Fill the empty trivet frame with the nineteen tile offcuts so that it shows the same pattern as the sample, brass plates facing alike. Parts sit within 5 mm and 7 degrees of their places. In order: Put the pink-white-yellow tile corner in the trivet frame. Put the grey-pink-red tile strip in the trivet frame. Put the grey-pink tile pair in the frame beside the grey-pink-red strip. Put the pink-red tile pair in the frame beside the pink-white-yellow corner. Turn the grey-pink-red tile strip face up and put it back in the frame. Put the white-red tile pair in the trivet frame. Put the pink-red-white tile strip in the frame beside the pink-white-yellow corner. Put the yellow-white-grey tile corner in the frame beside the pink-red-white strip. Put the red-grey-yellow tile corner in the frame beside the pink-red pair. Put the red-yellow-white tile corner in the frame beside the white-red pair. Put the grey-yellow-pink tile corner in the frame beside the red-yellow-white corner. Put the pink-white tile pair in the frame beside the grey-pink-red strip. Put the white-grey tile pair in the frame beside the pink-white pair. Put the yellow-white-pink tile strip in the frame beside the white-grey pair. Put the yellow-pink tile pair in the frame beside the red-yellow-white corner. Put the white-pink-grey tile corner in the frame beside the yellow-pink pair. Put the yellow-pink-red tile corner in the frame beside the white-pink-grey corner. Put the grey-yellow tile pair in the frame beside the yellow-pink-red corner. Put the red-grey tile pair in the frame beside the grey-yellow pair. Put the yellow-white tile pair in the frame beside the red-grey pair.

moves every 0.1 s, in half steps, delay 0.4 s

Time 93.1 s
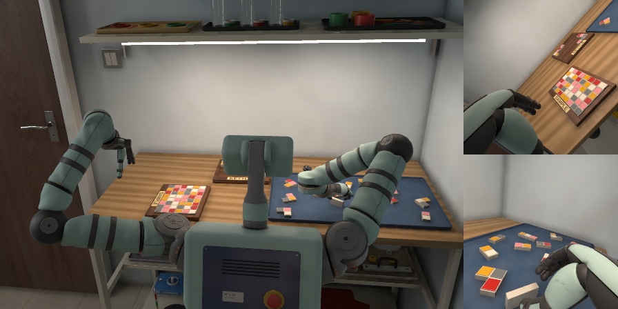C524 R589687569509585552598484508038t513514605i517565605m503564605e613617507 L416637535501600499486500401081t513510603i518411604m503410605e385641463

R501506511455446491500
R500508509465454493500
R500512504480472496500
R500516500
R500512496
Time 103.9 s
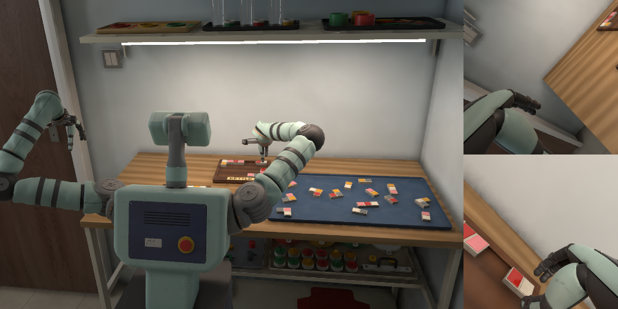C524 R532686654502599511526489596031t513517605i518561606m503561606e564627562 L359637589500600499486500401081t513510603i518411604m503410605e328640517

R575492427496572500500
R575492427496572500500e511498481
R573494428496572502500e516508483
R576496429498574501500e518512482
R578496428498572501500
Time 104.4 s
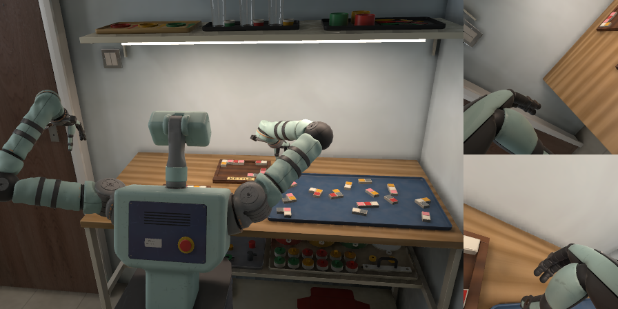C524 R552683634506600506581491559031t513517605i518561606m503561606e568622553 L359637589500600499486500401081t513510603i518411604m503410605e328640517

R575498427496572502500
R575498427498572501500e520514477
R575498427499572503500e522518476
R577500426499574503500
R577502426500574500500
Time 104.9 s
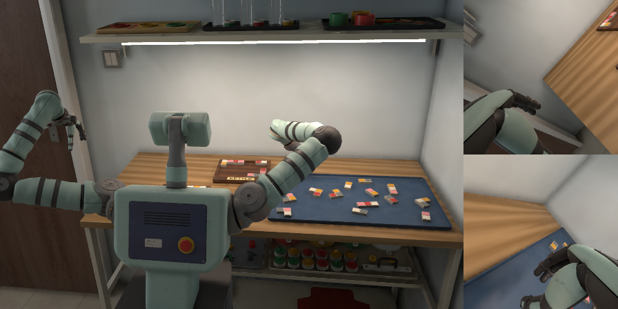C524 R573682614506600501600494494031t513517605i518561606m503561606e573624545 L359637589500600499486500401081t513510603i518411604m503410605e329641517

R577502426500572500500
R575504427501572502500
R575504427501572502500
R576508424500572500500
R573512426500570500500
